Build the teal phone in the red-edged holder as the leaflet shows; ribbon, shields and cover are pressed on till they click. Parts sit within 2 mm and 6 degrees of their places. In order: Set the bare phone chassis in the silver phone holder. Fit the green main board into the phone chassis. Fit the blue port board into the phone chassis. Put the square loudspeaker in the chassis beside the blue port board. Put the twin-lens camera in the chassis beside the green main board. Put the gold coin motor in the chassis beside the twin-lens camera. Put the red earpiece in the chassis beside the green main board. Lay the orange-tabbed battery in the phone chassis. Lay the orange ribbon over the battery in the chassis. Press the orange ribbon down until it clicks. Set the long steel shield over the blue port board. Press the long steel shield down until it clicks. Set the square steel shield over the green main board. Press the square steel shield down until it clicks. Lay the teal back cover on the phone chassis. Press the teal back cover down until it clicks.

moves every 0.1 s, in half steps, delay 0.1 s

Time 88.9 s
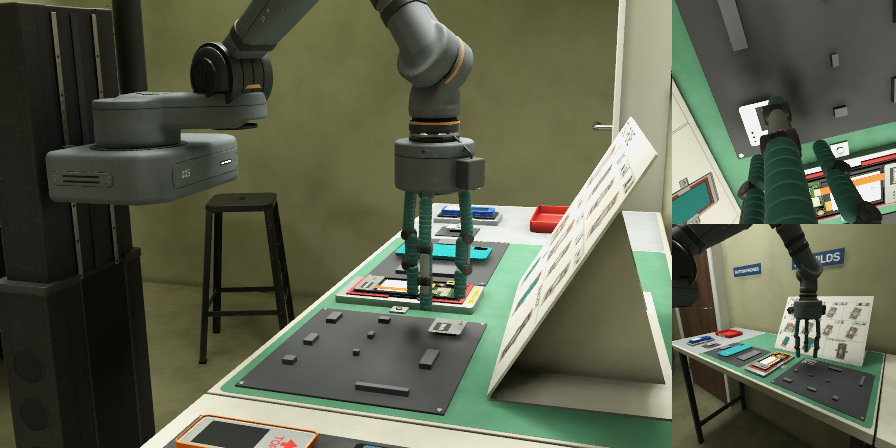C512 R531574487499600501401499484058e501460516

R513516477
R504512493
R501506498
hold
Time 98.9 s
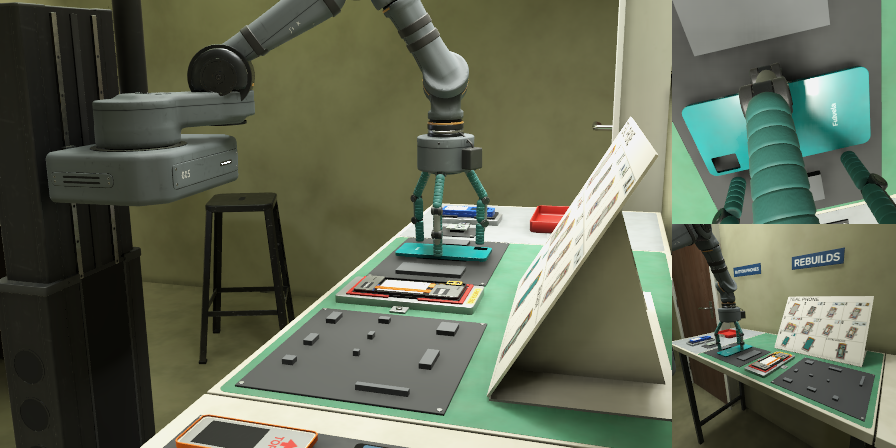C512 R548583584499600500401499483114e511463582

hold
hold
hold
R500500500500500500491
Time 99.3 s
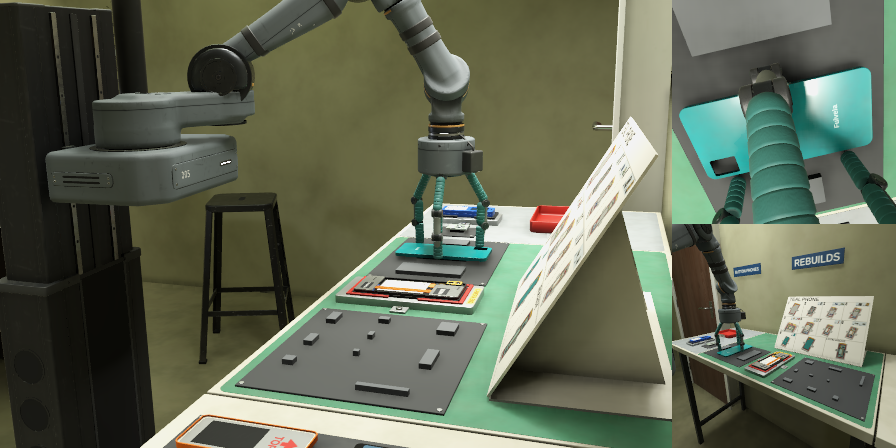C512 R548583584499600500401499483114e511463582

hold
hold
hold
hold
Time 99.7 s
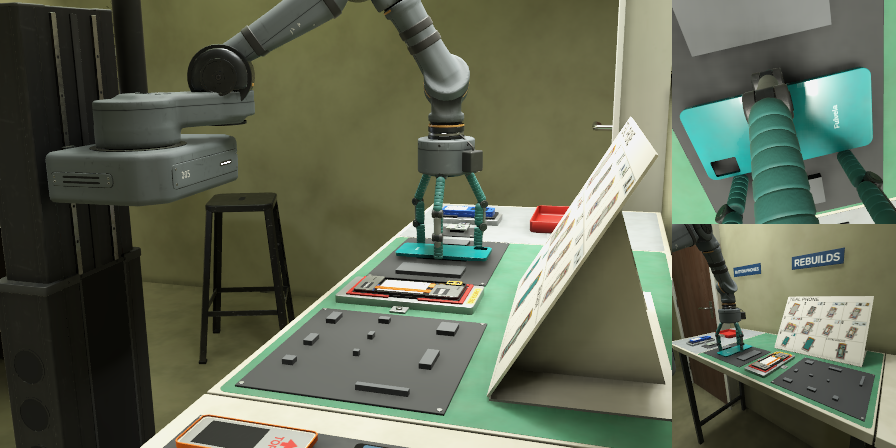C512 R548583584499600500401499483107e511463582

R500500500500500500497
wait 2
R500488500
R499476498
R496466493
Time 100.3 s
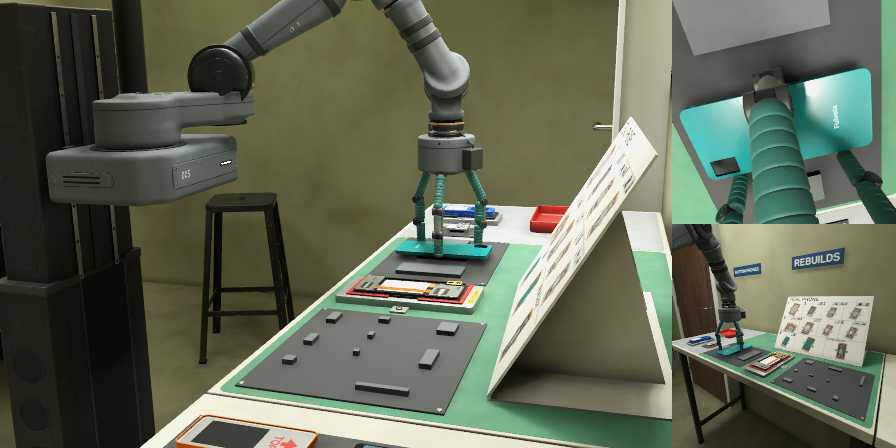C512 R547581584499600500401499483107e510461582

R494462486
R486474462
R477492439
R472500419
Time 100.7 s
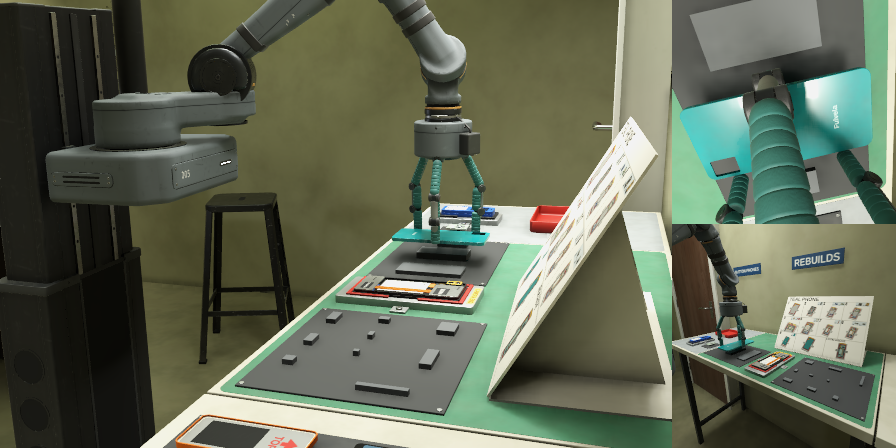C512 R544575576500600500401500483107e507456577

R467502409
R463500406
R462500405
R463500406
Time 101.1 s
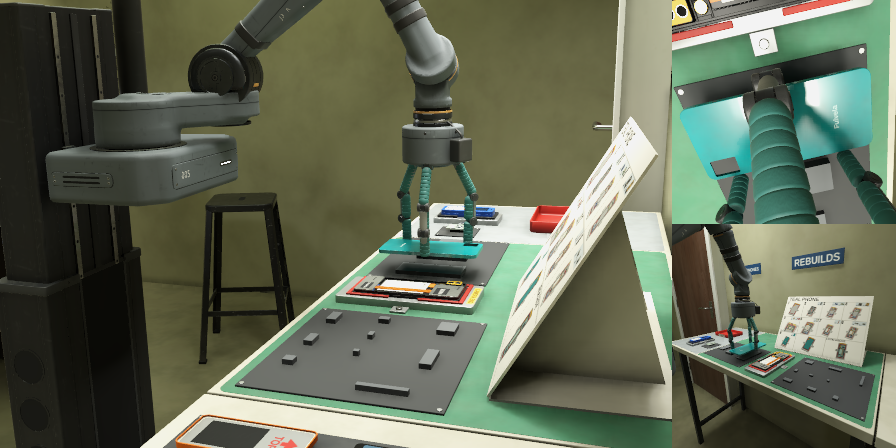C512 R537575556500600501402500483107e504453563

R463500406
R467500409
R467502415498500499500
R474504434
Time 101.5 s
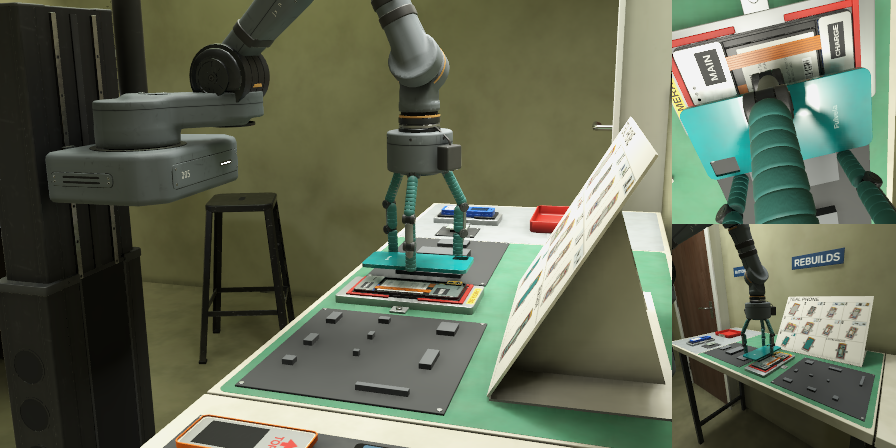C512 R529575535500600501402500483107e501451549

R483508458
R492510479
R498508493
hold
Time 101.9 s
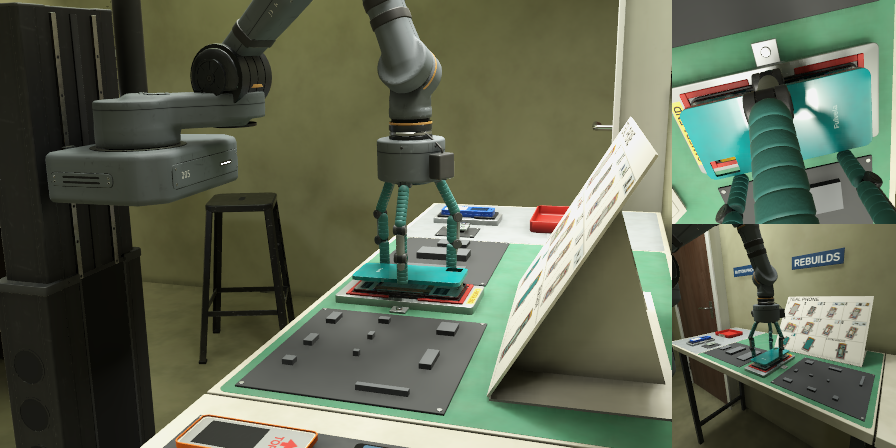C512 R527577529500600500402500483107e501452544

hold
hold
R499510502
R499520502
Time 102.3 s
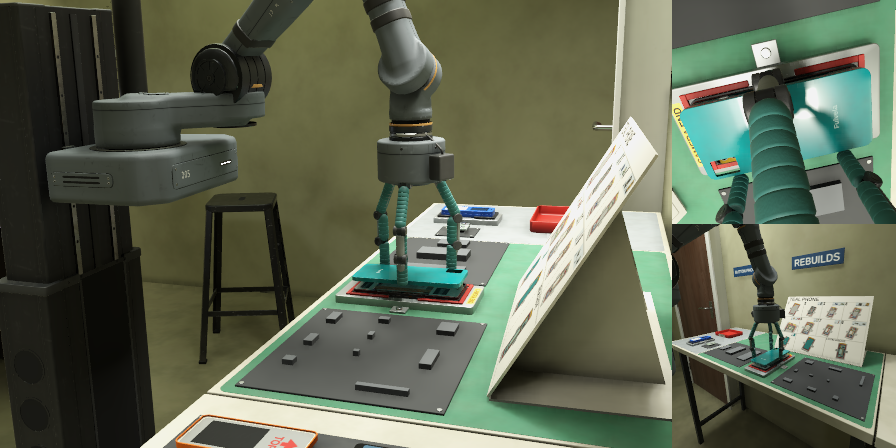C512 R527578529500600500402500483107e501453544

R500518500
R500512500
R500506500
hold
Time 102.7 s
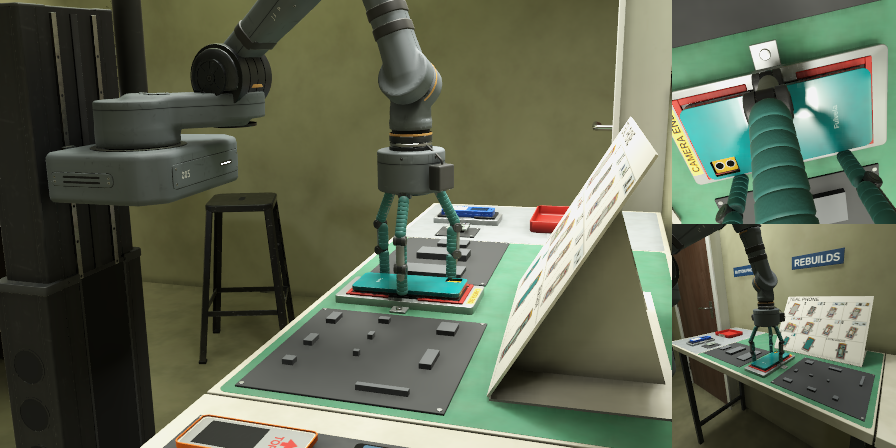C512 R527581529500600500402500483107e503455543

R500502500
R500502500500500500505
hold
hold
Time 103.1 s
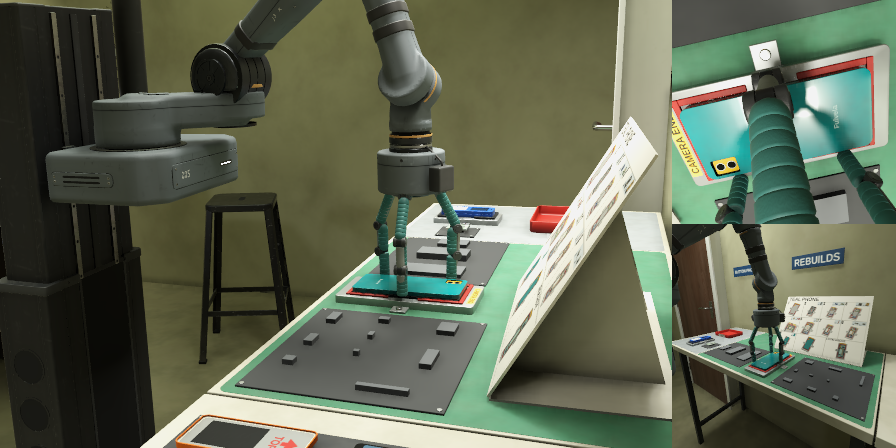C512 R527581529500600500402500483112e503455543

hold
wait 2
R500490500
R500482500
R500482500
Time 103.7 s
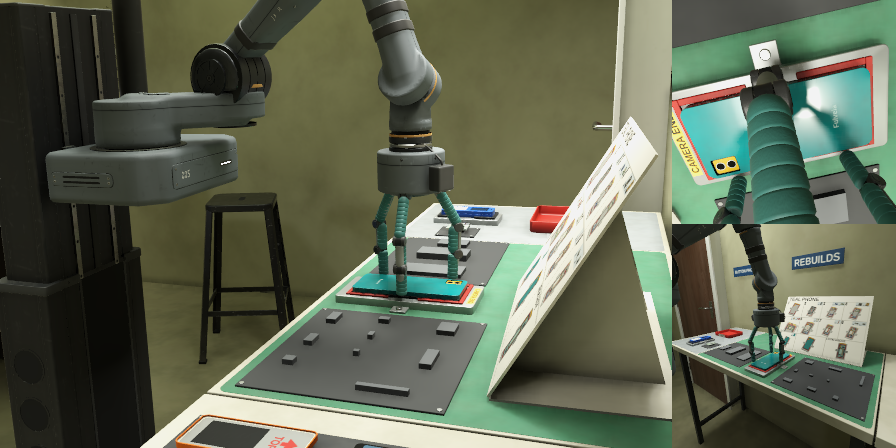C512 R527580529500600500402500483112e502454543

R499486498499500502460
R498494493499500502460
R498498491500500500460
R497500491500500500460
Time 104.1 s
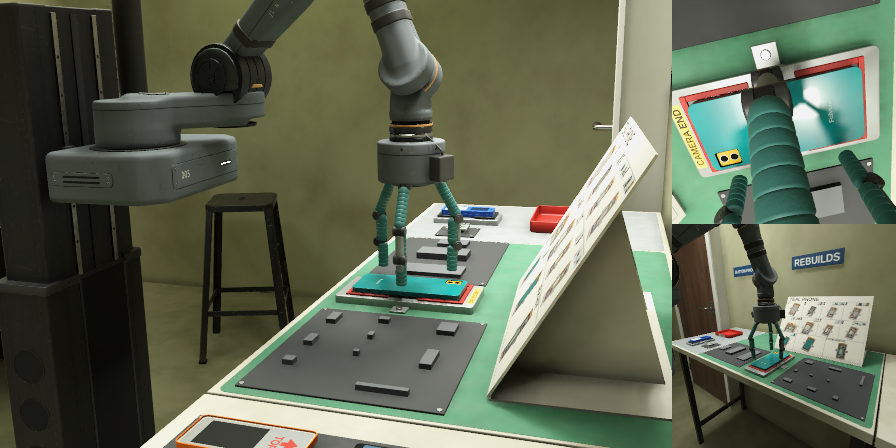C512 R527578529500600500402499483104e501453543

R496500493500500500460
R496500493500500500460
R496500493500500500467
R498502493
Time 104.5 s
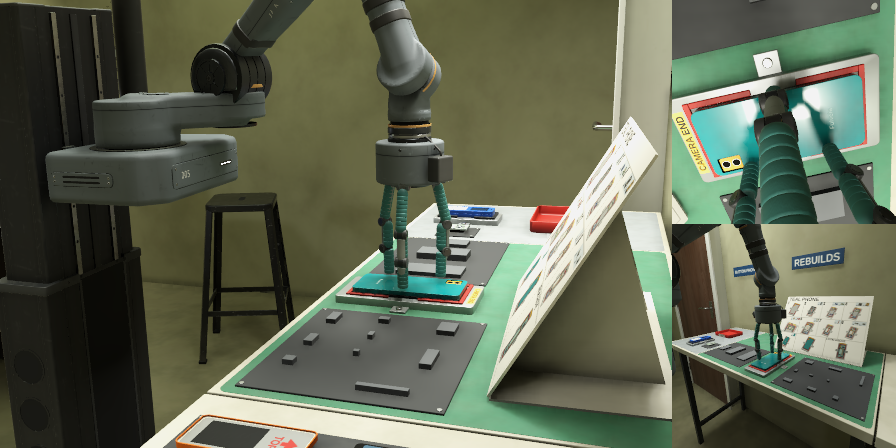C512 R526578527500600500402500483069e501452542

R497504495
R499508498
R500510500
R500512500
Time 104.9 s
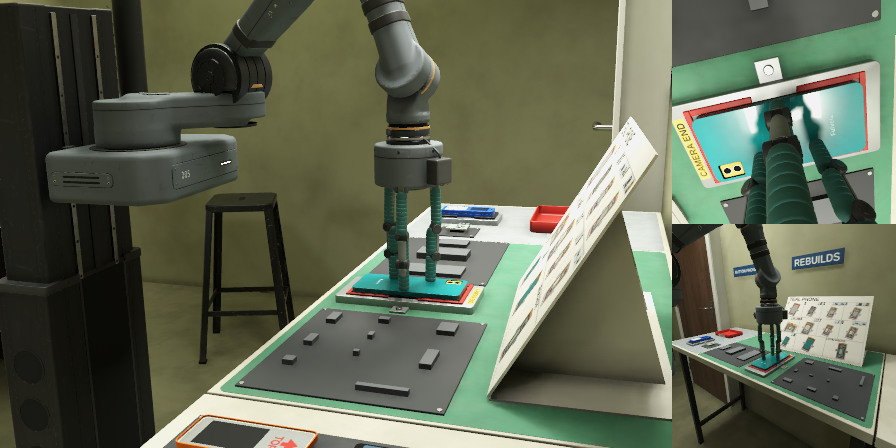C512 R525579526500600500402500483049e501453541

R500518500
R500520500
R502522501
R502522499
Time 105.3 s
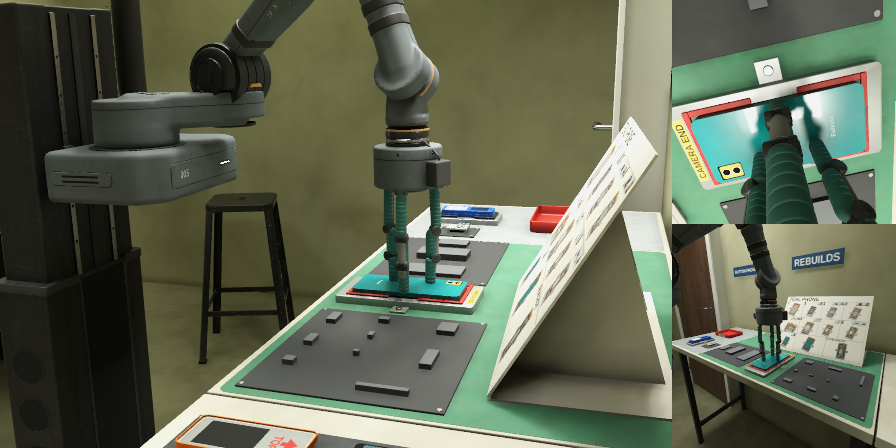C512 R525579526500600500402500483050e502454541

hold
R501516498
R501510498
R500506500
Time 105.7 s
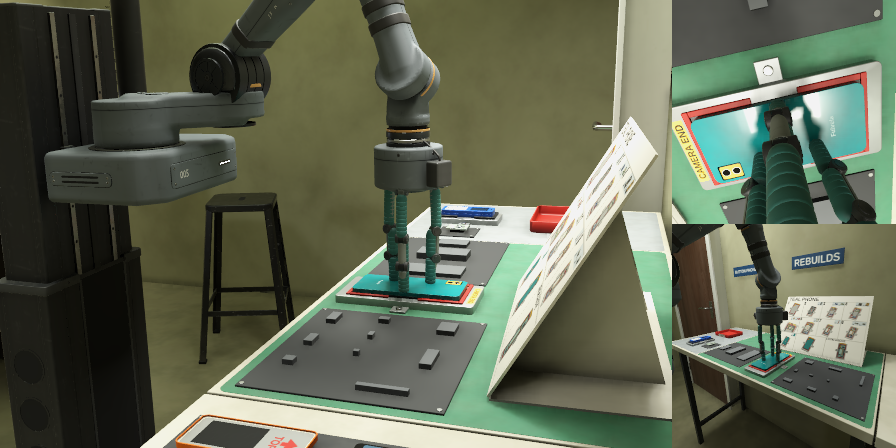C512 R525579526499600500402500483049e501454541

R500502500
hold
hold
R500486500
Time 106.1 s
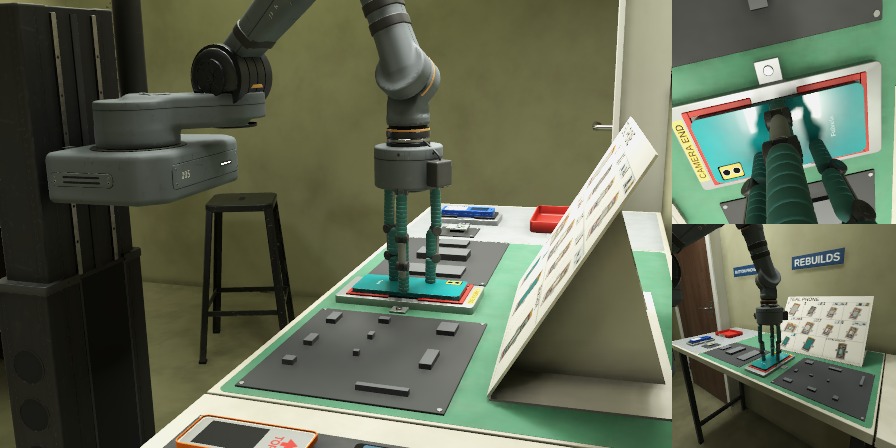C512 R525579526500600500402500483049e501453541

R500468500499500498540
R500440500497500489540
R498420499494500477540
R491410502492500471540
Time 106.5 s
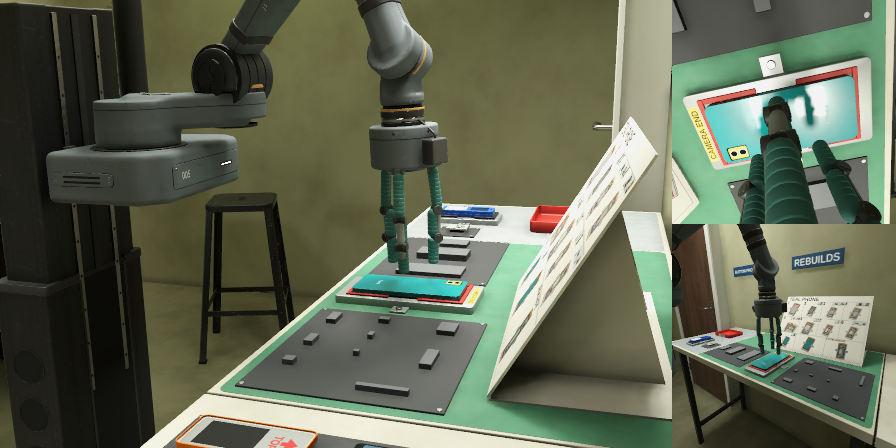C512 R525567526509600498402508483065e491444546

R486408504491500466540e397442559
R484410504490500464536e395456571
R484416504489498466500e404470578
R484438506493498469500e426486566
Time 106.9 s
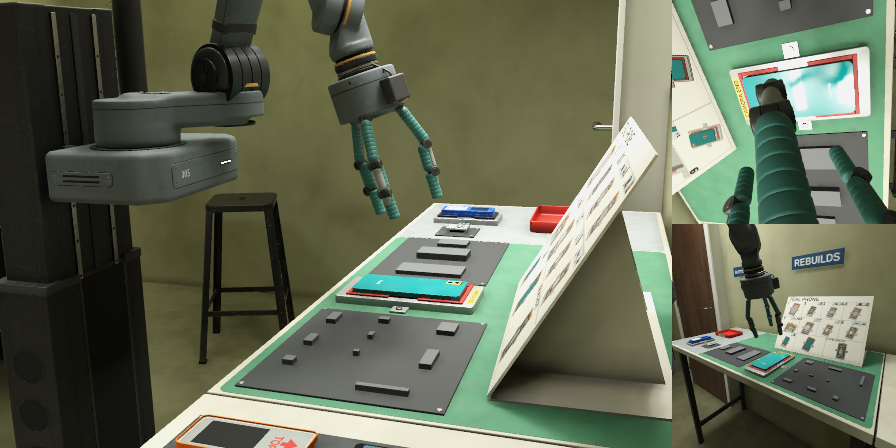C512 R522547527536593491408534481100e468434561

R484464506494500471500e450496548
R487482502492500472500e463504533
R489492503492500472500e466510517
R491498502492500472500
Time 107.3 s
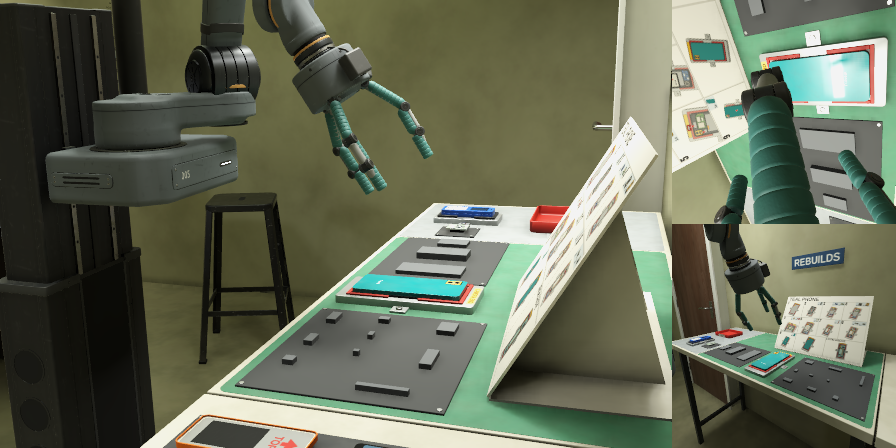C512 R520541528556582487418552479110e459434569

R490500499492500472500
R493498496492500477500e472518490
R500500494495500488500
hold
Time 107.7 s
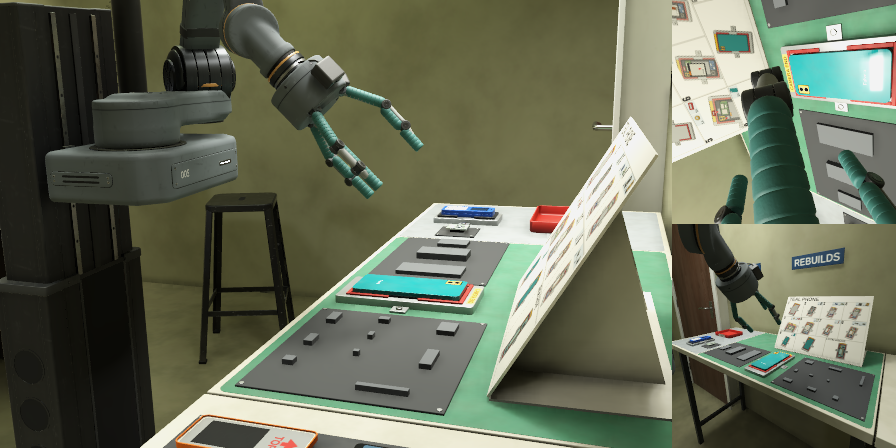C512 R519540528569571483428565476110e453438567

hold
hold
hold
hold
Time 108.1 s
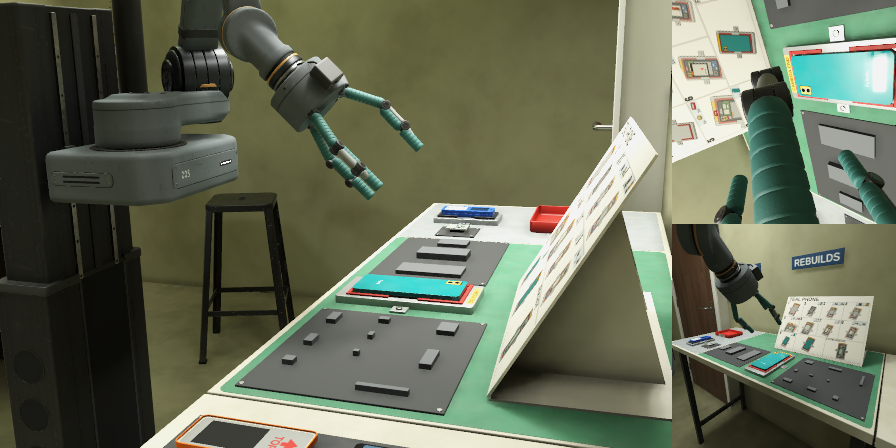C512 R519541528568571483427564476110e453438567

hold
hold
hold
hold
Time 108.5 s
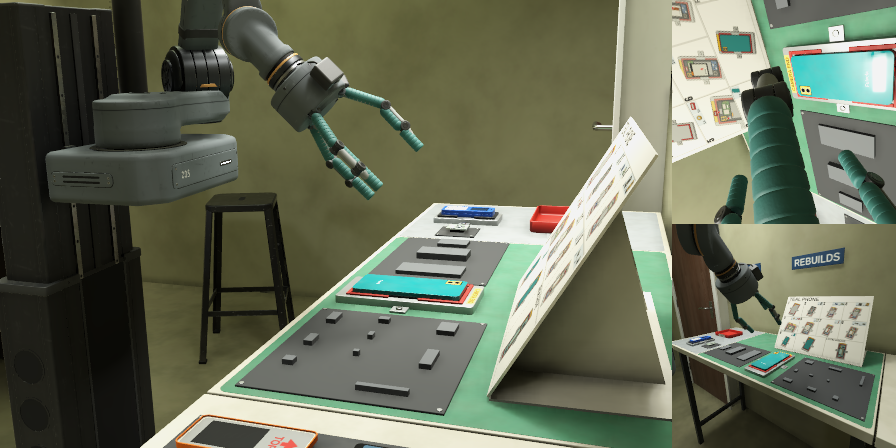C512 R519541528568571483427564476110e453438567

hold
hold
hold
hold
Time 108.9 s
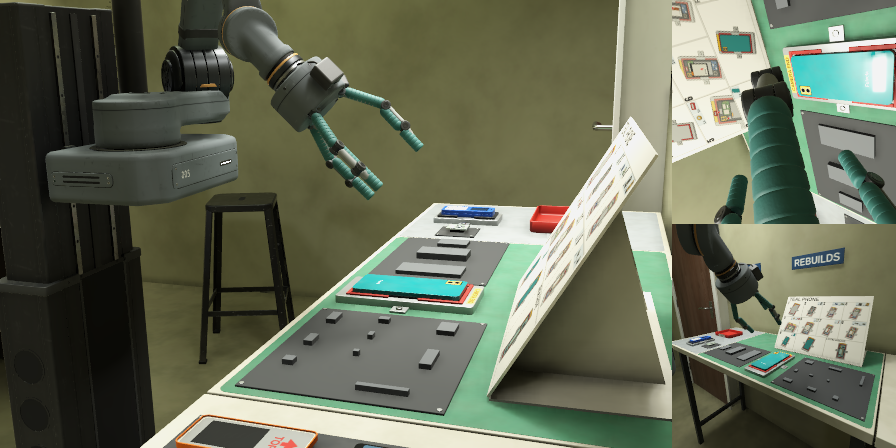C512 R519541528568571483427564476110e453438567

done
